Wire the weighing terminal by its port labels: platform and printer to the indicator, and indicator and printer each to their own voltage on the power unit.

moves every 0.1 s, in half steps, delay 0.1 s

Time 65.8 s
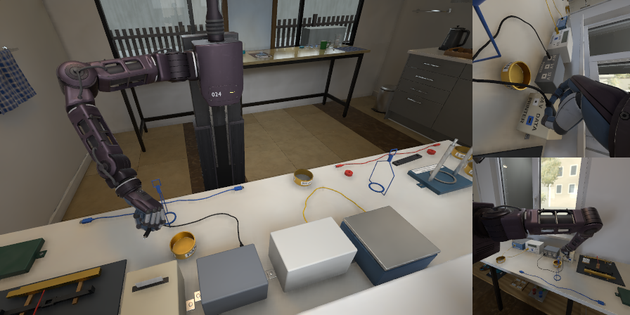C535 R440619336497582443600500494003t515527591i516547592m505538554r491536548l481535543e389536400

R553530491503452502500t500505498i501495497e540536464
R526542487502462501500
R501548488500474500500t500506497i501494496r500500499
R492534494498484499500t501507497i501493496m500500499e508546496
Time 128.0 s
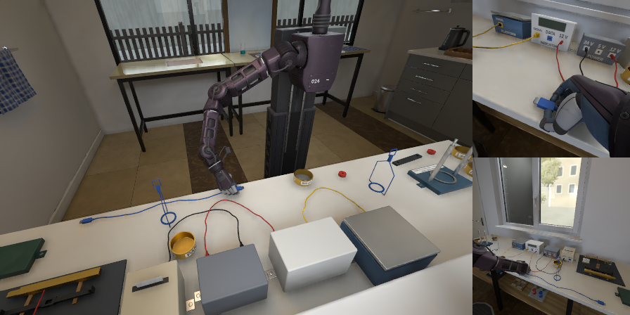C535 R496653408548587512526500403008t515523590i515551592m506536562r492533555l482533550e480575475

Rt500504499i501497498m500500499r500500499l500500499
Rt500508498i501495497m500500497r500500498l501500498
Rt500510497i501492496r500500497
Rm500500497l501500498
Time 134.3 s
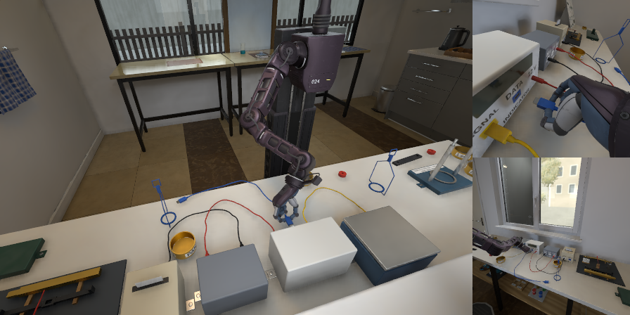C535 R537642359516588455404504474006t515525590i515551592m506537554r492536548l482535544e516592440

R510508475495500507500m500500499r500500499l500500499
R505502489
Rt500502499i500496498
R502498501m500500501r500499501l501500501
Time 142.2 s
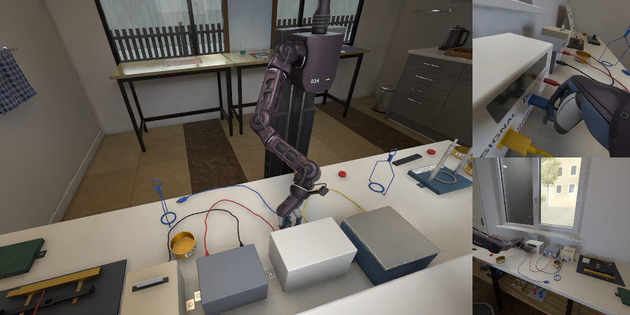C535 R539645352513586450404500474000t514530589i516544591m506537554r492534549l482533544e523592437

hold
hold
R507498490t502510496i502490495m500500501r500501500l500501500
R502498501t501502499i500500499m500499504r500500502l500500502
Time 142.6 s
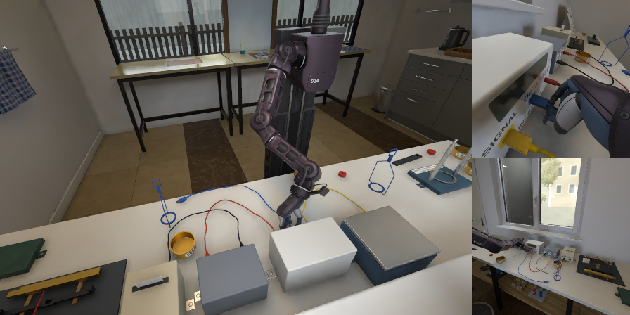C535 R539645352514585450404500473000t514530590i516544591m506538553r492534548l482534543e524592437

R500498503500500500500t500493501i498511501m500500505r500499505l500501504
R500496503t500488502i498515501m500499505r500499504l500499504
R498476510t500487503i498516501
R495456518503494502500t500493500m499500504r500500502
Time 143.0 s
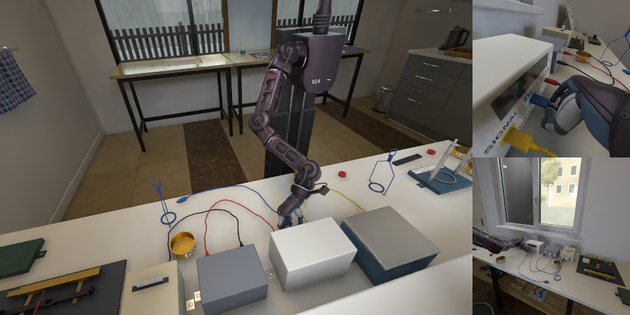C535 R540644352514585450404500473011t514522591i514555592m506537558r492533553l482534547e522593437

R492454526513480506500t500498499i500503500m499500504l500500501
R491460530519464511500t500501499i500499500r500500502l500500501
R491468537520456514500i500498500l500500501e434462514
R492474543515454518500r500500501l501499502
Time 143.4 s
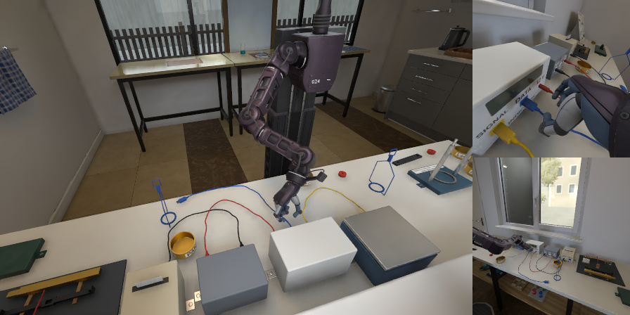C535 R537635359517591463412497452017t514519591i514560592m505537562r492533555l482533548e509586440

R492480543507456522500
R494488540499458526500
R496496541495458531500
R497498539496460534500
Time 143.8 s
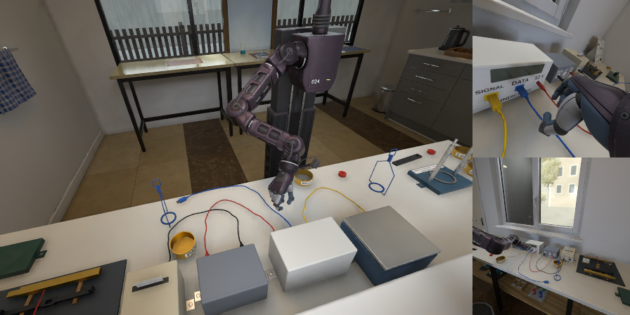C535 R535632367511594469431485430017t514519591i514560592m505537562r492533555l482532550e500582444

R496502541497462535500
R496504544498462538500
R497504547500464539500
R497504547505464538500
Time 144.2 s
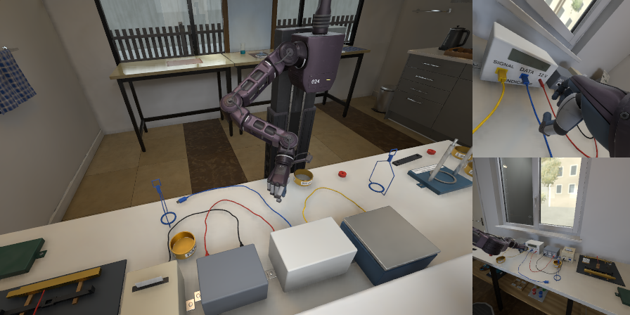C535 R533633378492594468464467413017t514519591i514560592m505537562r492533555l482532550e493578450

R494506547511466537500
R494506547512466538500
R494506550511466537500
R495506553511464537500
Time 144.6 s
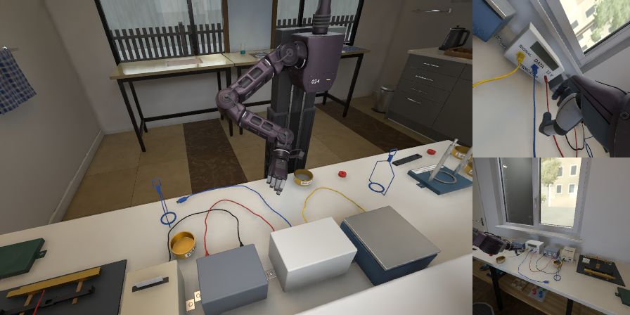C535 R532634386476592470493468406017t514519591i514560592m505537562r492533555l482532550e489575453

R494508554512464535500
R492508556513462534500
R492506556515462530500
R492506556519460528500
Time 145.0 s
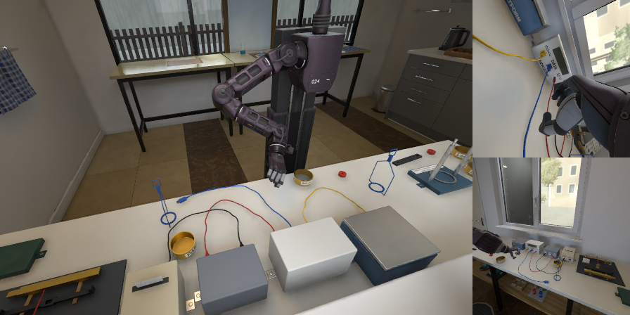C535 R529635400460586469530481407017t514519591i514560592m505537562r492533555l482532550e484569457

R494506554518460527500
R492508553514460525500
R494506547507464522500
R496504537500470517500
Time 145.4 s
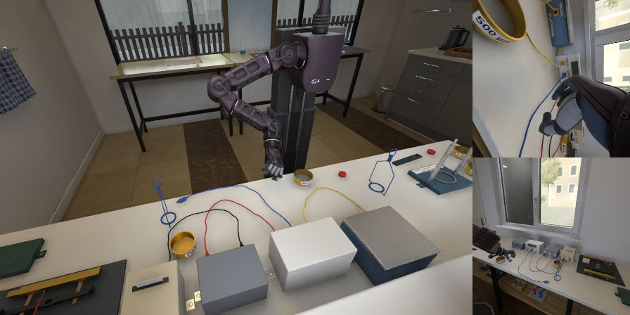C535 R527636409454582466555497417017t514519591i514560592m505537562r492533555l482532550e481564460

R498502520499482509500
hold
hold
hold
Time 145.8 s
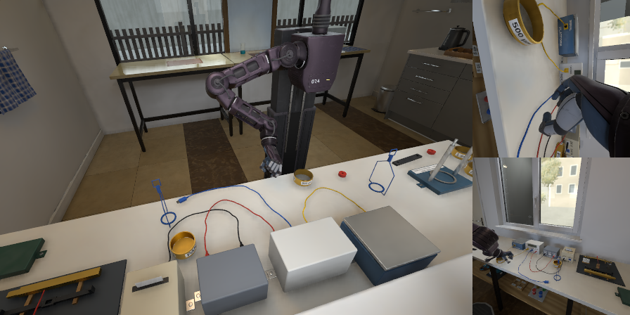C535 R526637413453579460565499424017t514519591i514560592m505537562r492533555l482532550e479561462

R503500500
hold
B500496500
B499488500
B499479500
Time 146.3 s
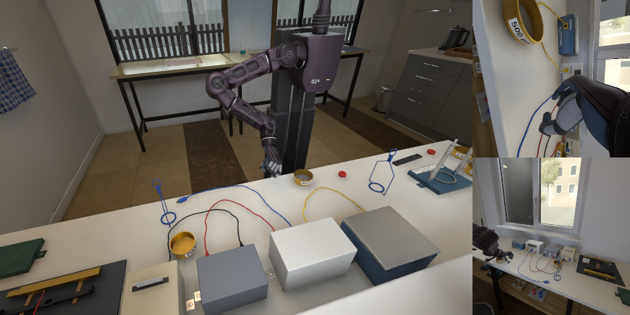C535 R526637413453579460564499423017t514519591i514560592m505537562r492533555l482532550e478561462

B498471499
B498465499
B497458499
R502498501499500502500 B497452499
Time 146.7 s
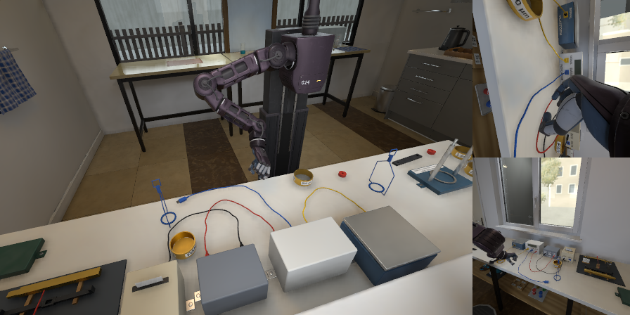C535 R510637410453579460564499423017t514519591i514560592m505537562r492533555l482532550e462561459

R500500500 B497448499
B497444499
B496442499
B496441499
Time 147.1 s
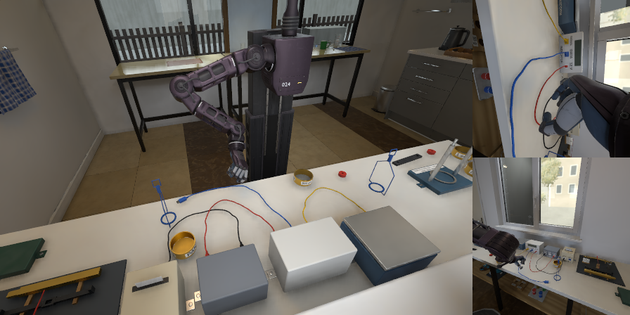C535 R489637405453579460564499423017t514519591i514560592m505537562r492533555l482532550e446561455

B497442499
B497443499
B496445499
B496450499
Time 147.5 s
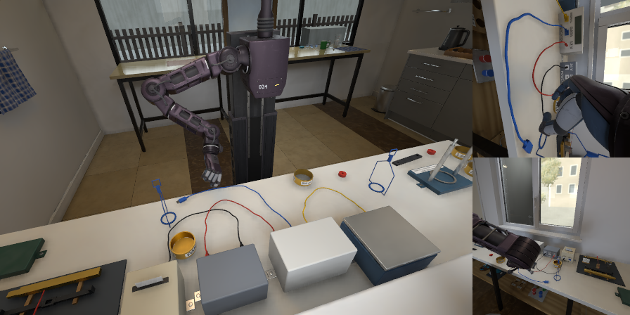C535 R462637400453579460564499423017t514519591i514560592m505537562r492533555l482532550e415562449

B497454499
B498461499
B498468499
B499475499
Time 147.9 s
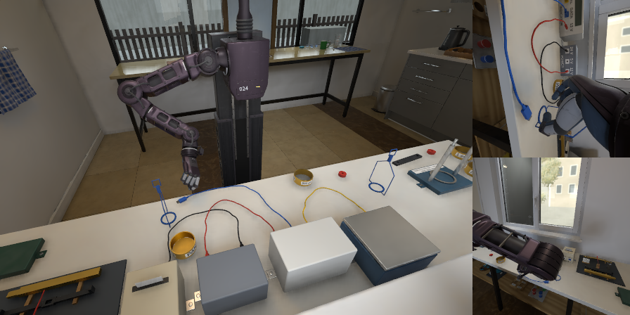C535 R446637397453579460563499423017t514519591i514560592m505537562r492533555l482532550e401562447

B499483500
B499491500
hold
hold
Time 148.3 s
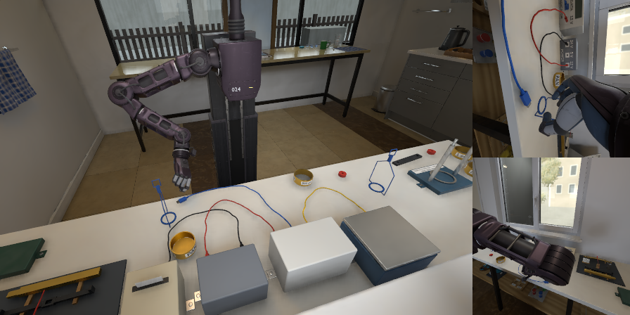C535 R439637396453579460563499423017t514519591i514560592m505537562r492533555l482532550e393562445

hold
hold
hold
hold
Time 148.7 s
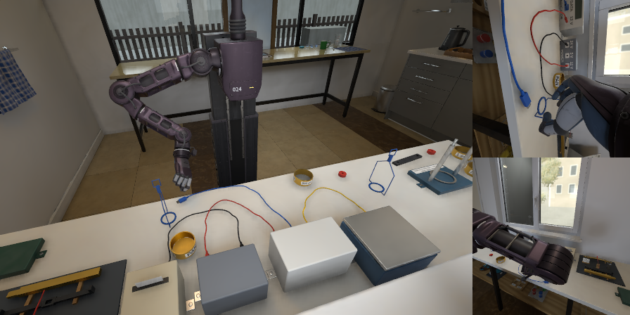C535 R440637396452579460563499423017t514519591i514560592m505537562r492533555l482532550e393562445

hold
R503502500
R508520499
R512538496500502500500
R515546496502504501500
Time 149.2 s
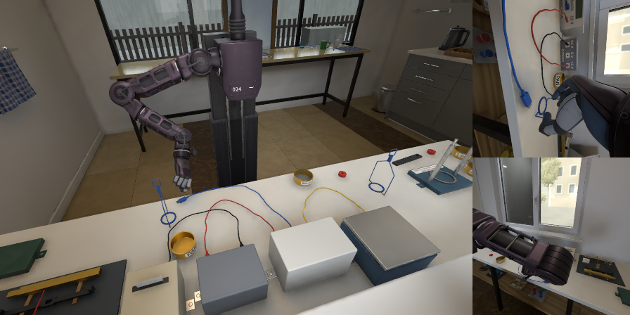C535 R440639396452579460563499423017t514519591i514560592m505537562r492533555l482532550e394563445

R515546496
R510538497500502500500
R506528499
R504524501
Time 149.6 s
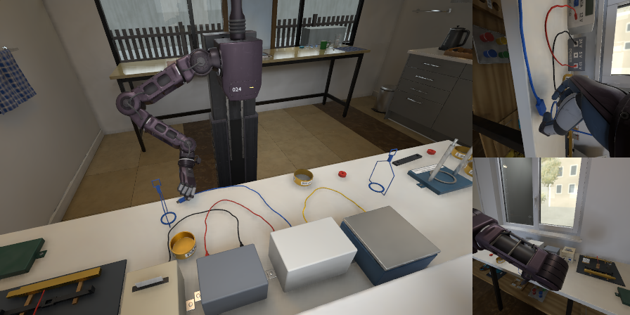C535 R443648395451579462562500421017t514519591i514560592m505537562r492533555l482532550e397571444

R502520501
R502512501
hold
hold
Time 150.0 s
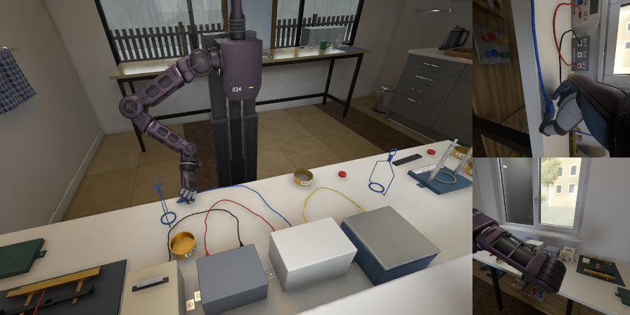C535 R443652395451579462561500421017t514519590i514560592m505537562r492533555l482532550e399574444

Rt501504500i501495500
hold
hold
Rt501502500i501495500
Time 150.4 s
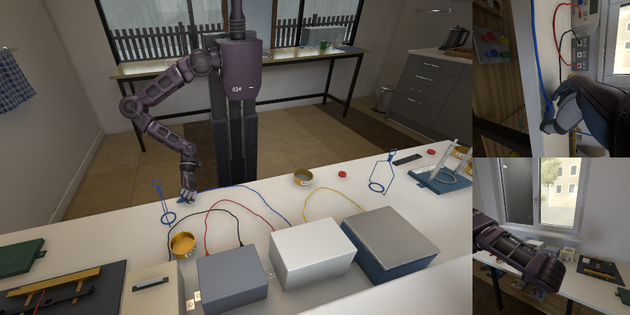C535 R443652395452579462561499421012t514522590i514557591m505537562r492533555l482532550e399574444

Rt501502500
Rt500498500i500495500
Rt500497500i500495500
hold
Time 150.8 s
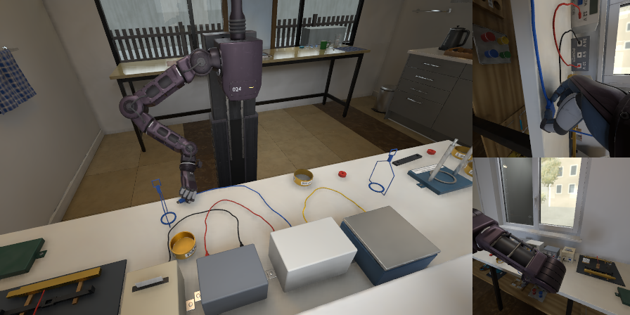C535 R443652395452579462561499421010t514522590i515553591m505537562r492533555l482532550e399574444

Ri500495500
hold
Ri500496500
Ri500496500
Ri500496500
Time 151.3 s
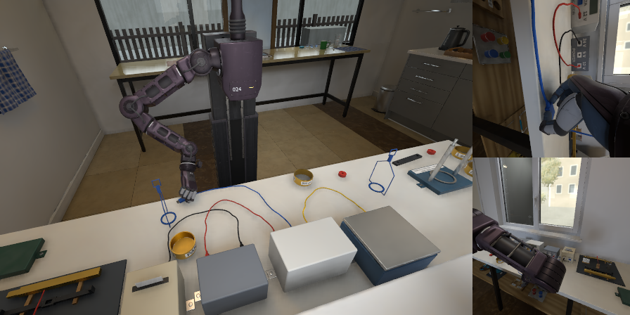C535 R443652395452579462561499421010t514520590i515549591m505537562r492533555l482532550e399574444

Ri500499500
R499502502t500504499i500497499m500500499l500500499
Rt501509498i501494497m500500497r500500498l500500498
Rt501511496i502491495
Rm500500497r500500497l501500498
Rt501509496i502489495m500500497l501500498
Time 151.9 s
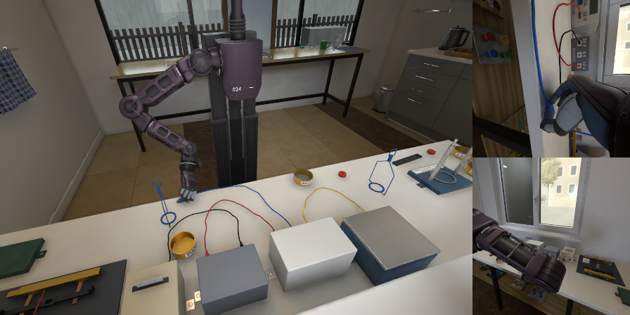C535 R443652395452579462561500421007t514523591i515549591m505537560r492533554l482533548e399574444

Rr500500498
R502502501i501489494m501500497r500500498l500500498
R502500501
R501490498m500500498r500500498l500500498
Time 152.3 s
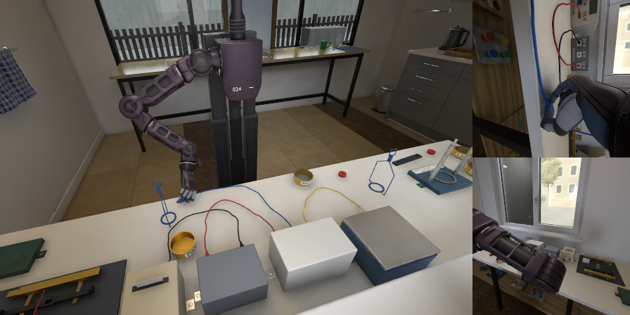C535 R443652395452579462561499421006t515524591i516549592m505537557r492533551l483533546e399574444

R501476498502498501500m500500498r500500498
R505454496500492500500t500505497i502491496l500501498
R510432492500484500500t500502498i501494497m500501498r500501498
R521420478500474500500i501493497
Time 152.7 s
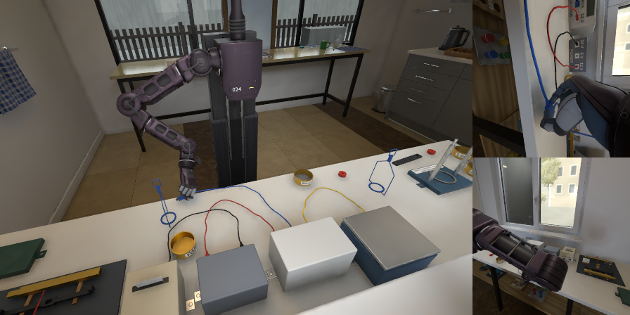C535 R443645394453579460565500424006t515524591i516549592m506537554r492533549l482533544e396567444

R537420458500470500500l500501500
R548424443500468500500t500503498i501493496r499501500l500501500
R550428432500466500500
R547428426500466500500t499504497i501492495
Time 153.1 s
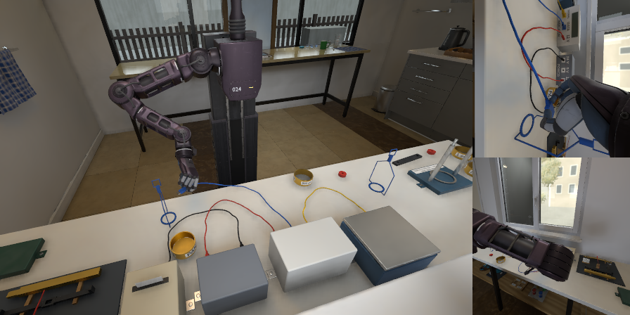C535 R450630386461579452578500437007t515524591i516549592m505538553r492534548l482534543e394561442

R546430425500466500500t500505497i502491495r500501499l500501499
R543430425500466500500t499506496i502490494
R541432428500468500500t500507496i502489494r500501499
R537442440501472498500t500508496i502488493
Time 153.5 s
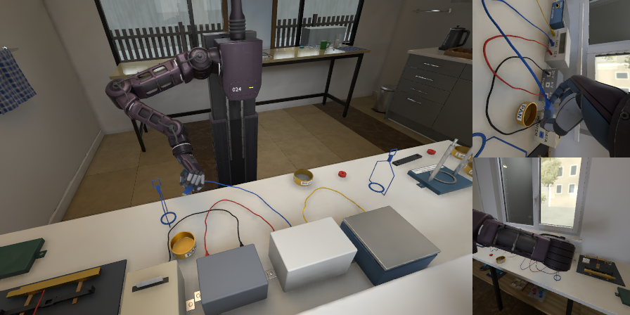C535 R460615370474579444591501459007t515524591i516549592m505538553r492535547l482535543e396558437

R528456456501478498500r500501500
R517474475498488499500e510490483
R507488490e503490492
Rt499507496i502490494
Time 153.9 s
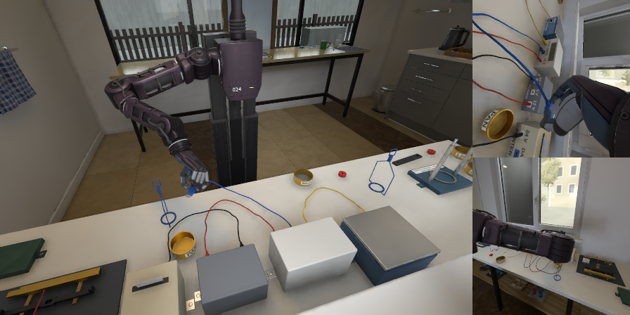C535 R466605360484579441596500474007t515524591i515549592m505538553r492536547l482535543e400556431

Rt499503497i501493496
Rt499502498
hold
R503500502l500500501
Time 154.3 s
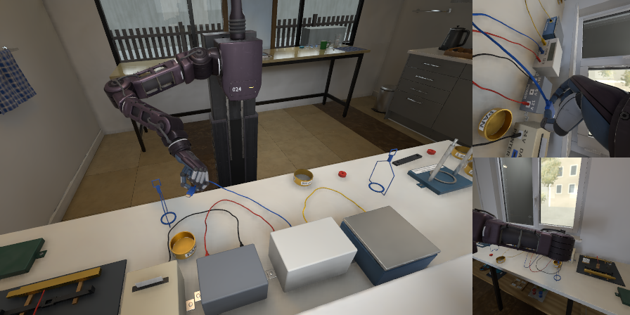C535 R466605359484579441597500474007t514524591i515549592m505538553r492536547l482535543e400555430

R503502502
hold
hold
hold
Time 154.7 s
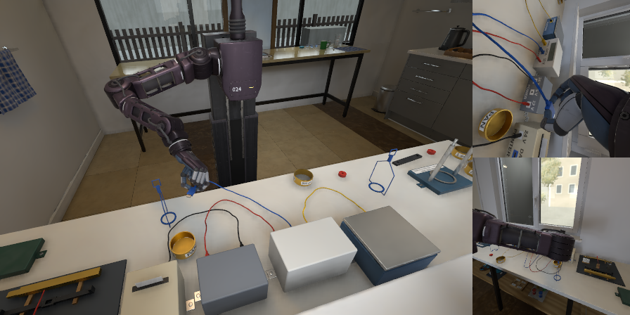C535 R466605359484579441596500474007t514524591i515549592m505538553r492536547l481535543e400555430

B501497500
B503488500
B507476501
B511464502
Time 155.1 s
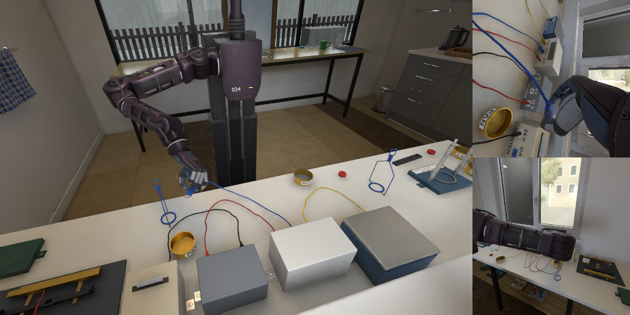C535 R464605358484579441597500474007t514524591i515549592m505538553r492536547l481535543e398555429

B513455502
B514450502
B514450501
B513453501
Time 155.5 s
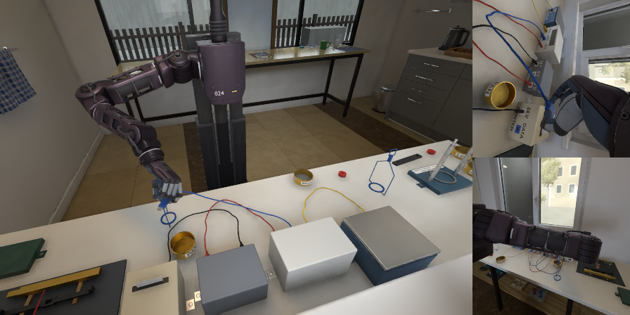C535 R447606347485579441597500474007t514524591i515549592m505538553r492536547l481535543e383555419

B511461501
B509471502
B505483501
hold
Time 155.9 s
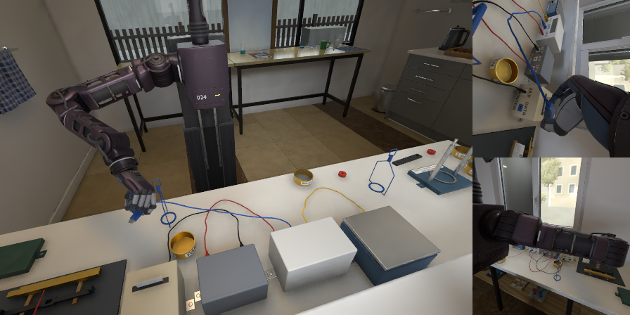C535 R433606338485579441597499475007t514524591i515549592m505538553r492536547l481535543e368556409

hold
hold
hold
hold
